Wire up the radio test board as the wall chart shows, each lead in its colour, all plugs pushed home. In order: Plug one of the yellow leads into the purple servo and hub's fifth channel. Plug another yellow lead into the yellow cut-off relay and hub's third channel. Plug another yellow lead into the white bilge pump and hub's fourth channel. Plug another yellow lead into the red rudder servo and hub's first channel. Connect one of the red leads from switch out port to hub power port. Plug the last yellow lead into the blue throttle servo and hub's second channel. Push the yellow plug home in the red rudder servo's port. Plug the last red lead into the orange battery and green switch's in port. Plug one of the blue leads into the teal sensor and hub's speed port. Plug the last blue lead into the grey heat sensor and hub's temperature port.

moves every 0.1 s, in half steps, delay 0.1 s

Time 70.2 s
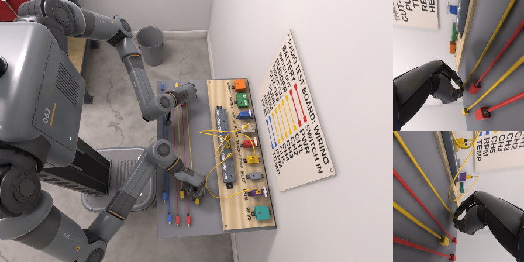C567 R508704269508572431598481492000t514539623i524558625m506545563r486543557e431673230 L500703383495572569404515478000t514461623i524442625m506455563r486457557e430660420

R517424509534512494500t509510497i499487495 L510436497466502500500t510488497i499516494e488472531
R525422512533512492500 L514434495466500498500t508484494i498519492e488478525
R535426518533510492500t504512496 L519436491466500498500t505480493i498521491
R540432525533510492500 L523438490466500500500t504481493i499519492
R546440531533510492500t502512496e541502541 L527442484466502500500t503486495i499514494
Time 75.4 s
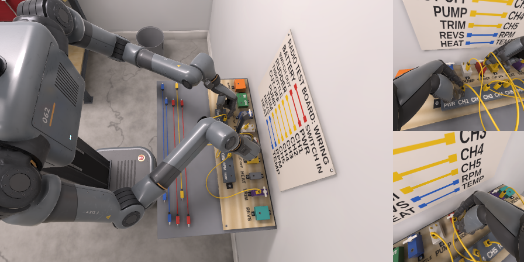C567 R559694318523580556572525435000t514537623i524557625m506545563r486543557e456668258 L539696349500579439403486482000t517464624i524442625m506455563r486457557e430670406

R502508500502500500500 L500506498500500502500
R502510502 L502508498
R504512500502500502500 L502510496502500502500
R506514498502500504500t504514495i499486494 L504514496502500504500
R506518498t505517494i499483493 L506518498t504483494i499516494
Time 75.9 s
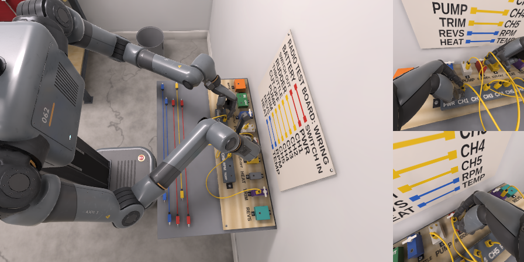C567 R559695318522579557572526436000t514537624i524557625m506545563r486543557e457668259 L539697349499579439403485482000t517464624i524442625m506455563r486457557e431669405

R506520498500500504500t505520493i499481492 L506520498500500504500t504481493i498518493
R506522498t505522492i498479491 L504522498t504478491i498521491
R506520500t506525490i498477489 L502522498502500504500t504476490i498523489
R502522500t507527489i498476488 L500524500t504474489i498526487
R502524500500500504500 L498526500t504474489i498527487
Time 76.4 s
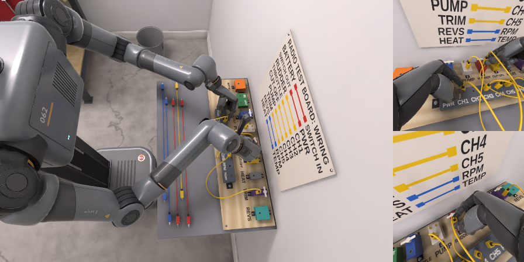C567 R560697318521579557572527436000t512537623i524555625m506545563r486543557e457668259 L539698349498579439403484482000t517463624i524442625m506455563r486457557e432669405

R504524498 L500526502
R506524496 L504524500
R508520497 L508520499
R510520499 L510518497
R510522501e507494492 L508518495
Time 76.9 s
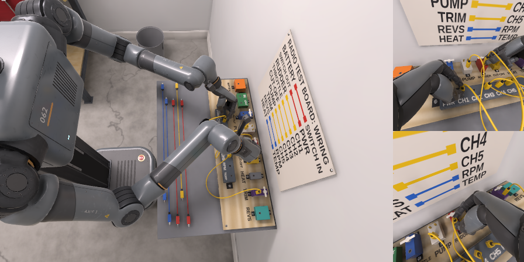C567 R559697318521579558572528436000t511537623i524554624m506545563r486543557e457668259 L539699349498579439403483482000t515464624i524444625m506455563r486457557e432669404

R508522501e507494486 L506520496
R506522498 L504520496
R504522498 L504518498t508472488i498524488
hold
hold
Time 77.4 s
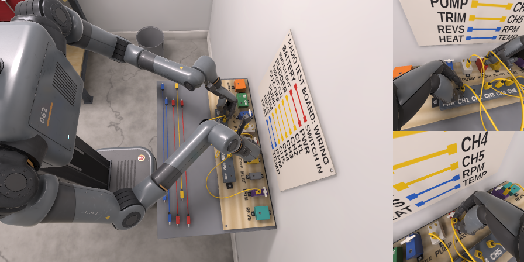C567 R560697318521579558572528436000t511537623i524554624m506545563r486543557e458667257 L539699349498579439403483482000t515464624i524444625m506455563r486457557e432670405

R504520496 L500510500500500498500
R503518492 L496502500500500494500t506479492i498518491
R501518492 L496502500t502493498i499507497
R501518492 Lt500502500i500501499
R503518492 Lt500503500i500501499
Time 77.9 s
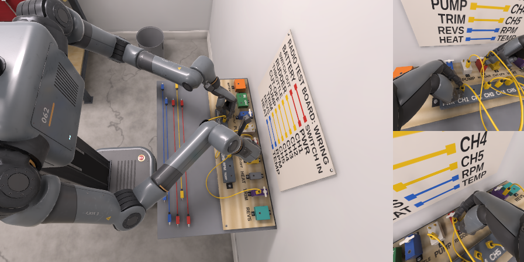C567 R560697318520579558572528436000t511537623i524554624m506545563r486543557e458667257 L538699349500579439403486482000t515463623i525442625m506455563r486457557e430670405

R506518494 L502502500t500503500i500501499
R506520498 Lt500503500i500500499
R502520500 Lt500506500i500497499m500500502r500501501
R500520500 Lt501506500i500495499m500501505r500501505
R498520498 Li501495500m500502507r500501505
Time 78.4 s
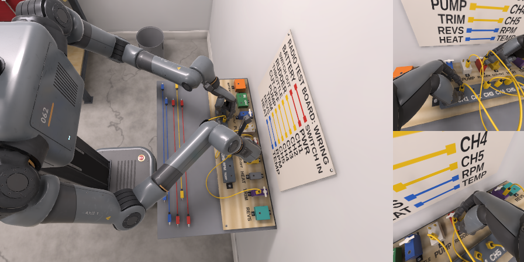C567 R560698318520579558572528436000t511537623i524554624m506545563r486543557e458667257 L538699349500579439403486482005t515468623i525439625m506455564r486457557e430670405

R498522496 Lt501502500i500497500m500501507r500501505
R501522492 Lt501500500i500500501m500500506r500501505
Lr500501504
R502522496 Li500501500r500501503
Lm500500501
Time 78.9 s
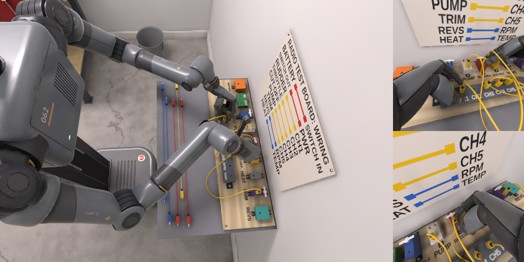C567 R560698318521579558572528436000t511537623i524554624m506545563r486543557e458667257 L538699349500579439403486482010t516472623i525435625m506456574r487459566e430670405

hold
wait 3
L506504498
L508506499
hold
hold
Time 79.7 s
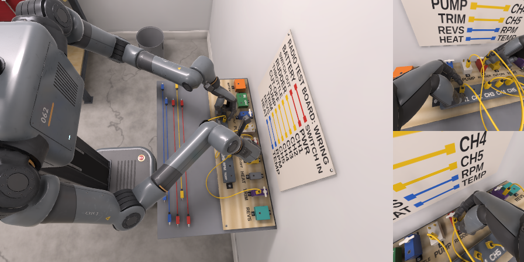C567 R560698318521579558572528436000t511537623i524554624m506545563r486543557e458667257 L539699349500579439403486482010t516472623i525435625m506457575r487460566e430670405

R500520498498500502500
R496512500496500498500
R492504501496500496500m500500501
R494502500t508519493i499485492m500499503r500499502
R496504500498500500500t507503498i500499498m500500506r500497506
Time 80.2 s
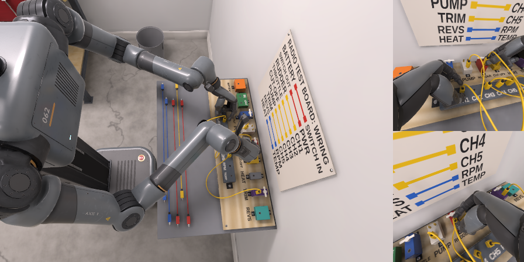C567 R559697318523579557573525436000t510537623i524554624m506545563r486543557e457668256 L539699349500579439403486482010t516472623i525435625m506457575r487460566e430670405

Rt505492500i501509500m500499510r500499507
Rt505491501i501509501m500500509r500498507
Rt504491501i501508501m500500508r500499505
Rt502496501i500504501m500501506
Rt500499500i500501500
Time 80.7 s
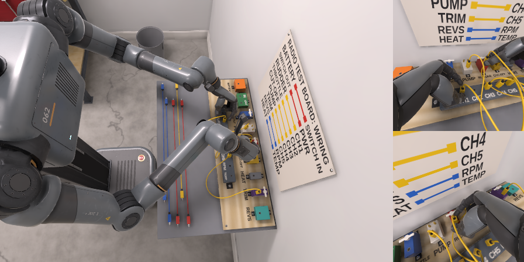C567 R559698318522580556573525436011t517527624i525566625m506543576r487540567e456668257 L539699349500579439403486482010t516472623i525435625m506457575r487460566e430670405

Ri500499500
Rm500501501
Rm500501500
hold
Rm500501499
R500498496t500502500i500498500 Lt501499500i500502500
R497490488t501505499i500495499m500500498r500500499 L502494506t501495499i500505499
R494478478t500501500i500499500m500500499r500501500 L501486514t500499500i500501500
R488464465 L500472522t500495499i499505499
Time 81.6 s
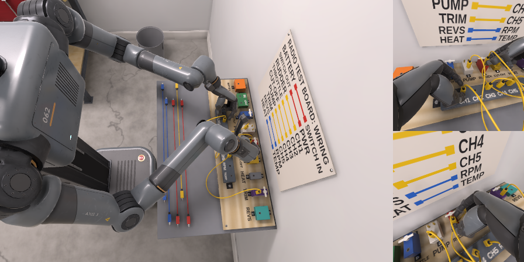C567 R558696317522580556573525436006t517531623i525562625m506544575r487540566e456668256 L539699350500579439403486482006t517469623i525438624m506457575r487460566e430670405

R483450459498500500500 L500462526t501487497i499512496m500500497r500500497
R475444454490496501500e499494462 L496454528508500501500t500499500i500501500m500499500r500501500
R469446452482492503500 L492450526518500501500t500506502i501494502m500500501r500500501
R461452449472490506500 L484448523528500500500
R456458447465488508500 L477448518534500500500
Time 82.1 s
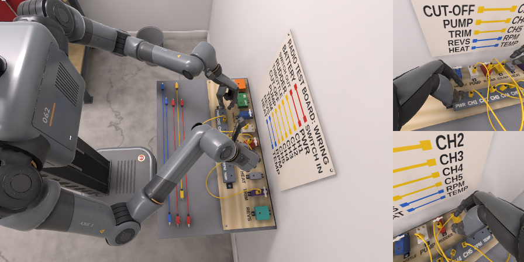C567 R551682303519586547575518436008t517529623i525563625m506544575r487541567e455667245 L538686358500586449403488480005t517469624i525438625m506456575r487460567e432666411

R452466447463486508500 L467454516538500503500
R450476444461486507500 L459460515538500503500
R448486444461486507500 L451470511538500503500
R446492444461486507500e489484451 L447478510538500501500
R446500446463484508500e485482449 L445490508538500501500
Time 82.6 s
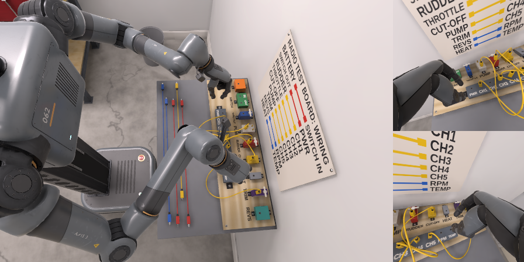C567 R537676287509598517582502443008t517529623i525563625m506544575r487541567e453664234 L526677363500598481403495477007t517471624i525437625m506456575r487460567e434661417

R446504446463484508500 L443498506536500502500
R446510446461486507500 L442506504536500502500
R446514446461486507500 L444512504538500503500
R445518448463486508500 L446520504538500503500
R445522448463488508500 L448526502538500503500
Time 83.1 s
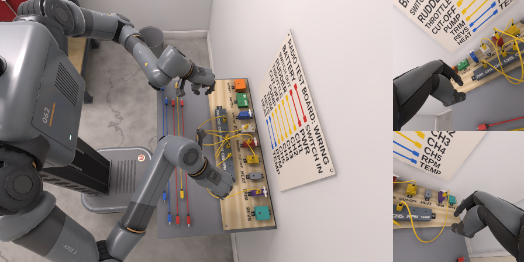C567 R522679272503599484590490457008t517529623i525563625m506544575r487541567e447660221 L511678365499599515403503476007t517471624i525437625m506456575r487460567e433658419

R447528450463488508500 L448532502538498503500e510494501
R449532452463486508500 L452534501538498503500
R451538453461486507500e471472456 L456540501538500503500
R451544455462486505500e475472462 L462544499536500502500e505514480
R455552459464486506500e476480470 L468550500536500502500e483544461
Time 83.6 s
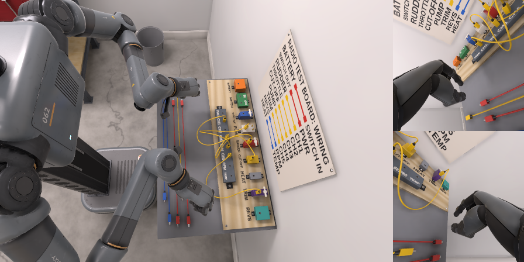C567 R510686258502589454594484471008t517529623i525563625m506544575r487541567e440655212 L500687367498589545403509477007t517471624i525437625m506456575r487460567e435658419

R460558465465488508500e481488481 L474554498536500502500e456570439
R472556476463488508500 L482548497538498503500e454566433
R483548487464488506500 L488538495538498501500e468548440
R494532498470488504500 L496526496532500500500e481530453
R500520502478490504500 L500516496524500502500e486520467
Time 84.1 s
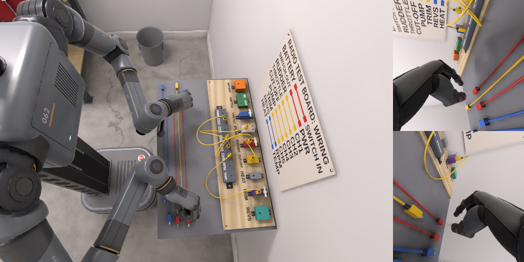C567 R502699251505568426598482491008t517529623i525563625m506544575r487541567e438653209 L495698367496568574403516480007t517471624i525437625m506456575r487460567e426673402

R500510502488496503500 L500508498512500501500e487514479
Le487510489
hold
hold
hold
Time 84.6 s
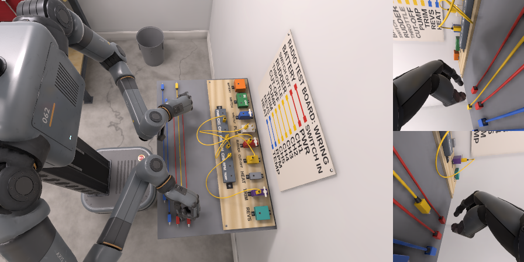C567 R502700251506564423598483494008t517529623i525563625m506544575r487541567e439653210 L495699367495564577403516481007t517471624i525437625m506456575r487460567e424675399

hold
hold
L498498500
L496496502
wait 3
R502510502500498500500 L498516502e485508491
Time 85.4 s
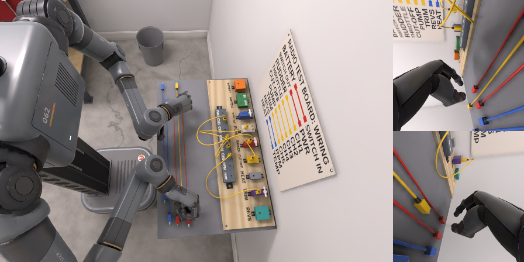C567 R502700251506564423598483494008t517529623i525563625m506544575r487541567e439653210 L494698367495564577403516481007t517471624i525437625m506456575r487460567e424675399

R502520502500496500500 L496532502500498500500e471514482
R502524502 L498534502e473514480
R500522500 L502524500e481510485
R500520500 L508516501e489506485
R500518502 L512508501e495504486
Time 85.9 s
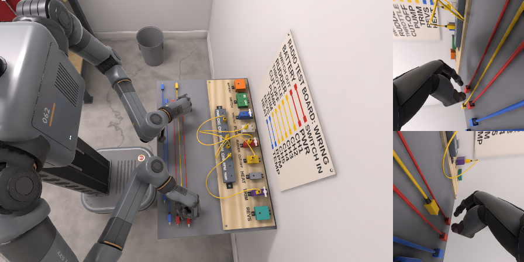C567 R502705251507564423599483495008t517529623i525563625m506544575r487541567e439654210 L494705367494563577403516480007t517471624i525437625m506456575r487460567e419678396

R500514502 L514502501e497504486
R500512500 L512502501e497506486
R500510500 L506504500e491506487
R500508500 L500508500e487506489
R500506500 L496510500e485504489
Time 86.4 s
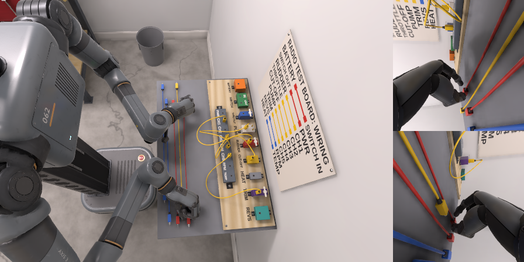C567 R502709251507564423599483495008t517529623i525563625m506544575r487541567e438656211 L497706367494563577403516480008t517471624i525437625m506456575r487460567e416679392

L496508500e487504489
R500504500 L498504500e492504493
Rt501500500
hold
Rt501502500i500497500 Lt500496500i500503500
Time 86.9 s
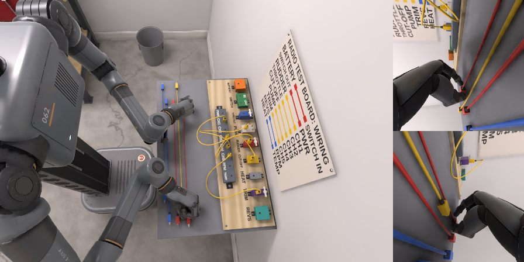C567 R502709251507564423598483495007t516530623i525563625m506544575r487541567e439656212 L496707367495563577403516480008t517471624i525437625m506456575r487460567e414680390

Rt501504500i500495500 Lt500493500i500505500
Ri500494500 Li500506500
Rt500504500i499493499 Lt500494499i500507499
Rt500504500i499492499 Lt500494499i499508499
Ri499492499 Lt500494498i499509497
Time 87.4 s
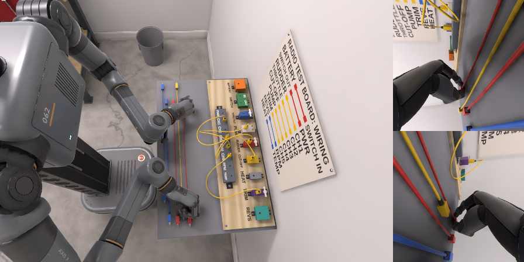C567 R502709251508564423598483495001t517535623i525560626m506544575r487541567e439656212 L496707367495563577403517480000t517464624i525440626m506456575r487460567e414680390

Rt500499500i499495499 Lt502485495i499518493m500500497r500500497
Rt501509497i499487495m500500499r500500499 Lt504476490i498526487
Rt502519493i498478490m500500497r500500497 Lt505475489i498526486m500500497r500500497
Rt504525489i498473486 Lt506475489i498527486m500500497r500500497
Rt505524490m500500497r500500497 Li498526487m500500497r500500497
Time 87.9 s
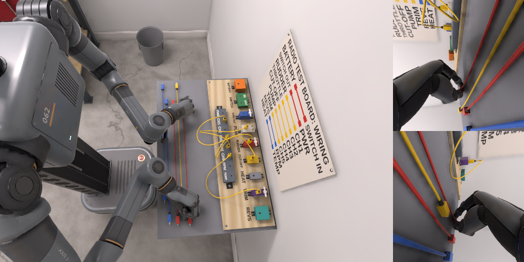C567 R502709251508564423598483495000t515537623i524557625m506544573r487541565e439656212 L496707367495563577403517480000t513462623i524443625m506456571r487460563e414680390

Ri498474487m500500497r500500497 Lt509476490m500500497r500500497
Rm500500497r500500497 Lt510476490m500500497r500500497
Rt508522491m500500497r500500497
Lt510476490m500500497r500499498
Rt509522491m500500497r500501497
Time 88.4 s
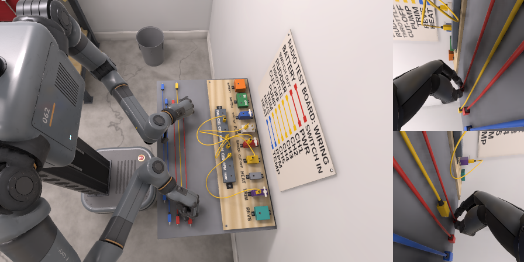C567 R502709251508564423598483495000t513538622i524557625m506544568r487541560e439656212 L496707367495563577403517480000t513461623i524443625m506456566r487459559e414680390

hold
Rm500500497r500501498 Lt510476490m500499498r500499498
hold
hold
Rt509523491m500501499r500501499 Lt511475490r500499500
